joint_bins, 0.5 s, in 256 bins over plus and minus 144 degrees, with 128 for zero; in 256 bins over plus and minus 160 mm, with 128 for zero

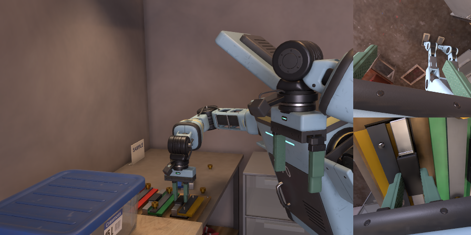R joints 102 69 -94 125 -99 82 -2, 382 -314 51, 0 1 -100, 85 -52 0, 28. L joints 169 73 -108 119 -56 115 -129, 311 368 364, 0 1 -100, 0 -100 -1, 110. Torso joints 454. Base. Camera 653 941 589, -20 -96 -17, -98 21 -3

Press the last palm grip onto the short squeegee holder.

127 128 128 128 127 127 128 0 128 128 128 128 128 128 128 255 128 128 128 128
